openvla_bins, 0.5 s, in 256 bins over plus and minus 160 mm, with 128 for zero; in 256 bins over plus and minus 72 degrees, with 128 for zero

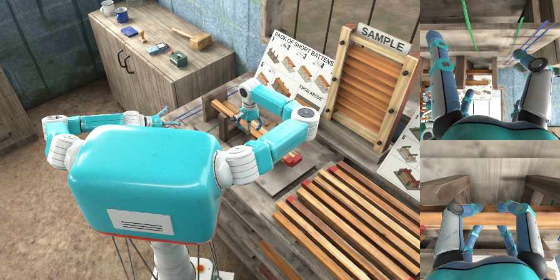R 168 -49 1629, 6 70 71, 13 -71 69, 41, tips 0 -26 122, 26 0 122, 0 28 122, -28 0 122. L -183 -59 1707, 65 9 75, -75 20 63, 100, tips 0 57 123, 90 0 114, 0 -57 123, -90 0 114. Base. Camera 2093, -6 -70 -71

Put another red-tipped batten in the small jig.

125 139 148 128 128 128 52 128 128 128 128 128 128 129 128 129 128 128 128 128 128 128 128 128 128 202 128 128 128 128 128 128 128 128 128 128 128 128 128 128 128
